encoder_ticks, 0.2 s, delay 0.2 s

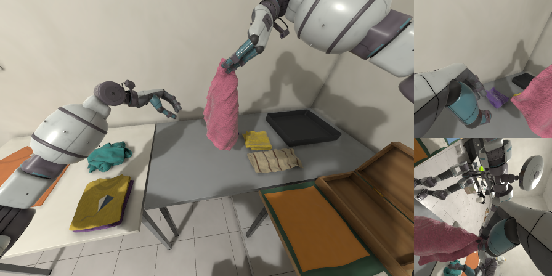R joints 126 50 -80 84 151 -97 -132, 684 -171 1286, 19 68 -71, -97 26 -1, 0, tips 19 48 153, 29 60 154, 7 61 153. L joints 78 37 -40 98 81 -58 33, 791 35 1076, -17 -69 -71, -93 34 -11, 36, tips 21 -30 153, 30 -86 155, 6 -87 154. Torso joints 451. Base. Head -10 42. Camera 213 -15 1415, 73 -13 -67, -17 -98 0
3486,2615,1133,3009,3765,948,545,0,19,48,153,29,60,154,7,61,153,2937,2471,1591,3160,2973,1386,2419,36,21,-30,153,30,-86,155,6,-87,154,451,0,0,2048,1934,2527

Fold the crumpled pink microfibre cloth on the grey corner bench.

3479,2628,1143,3042,3769,957,555,0,25,84,137,28,37,143,7,52,149,2985,2403,1581,3038,3103,1286,2238,36,22,-29,153,30,-87,154,5,-87,154,452,0,0,2048,1933,2527
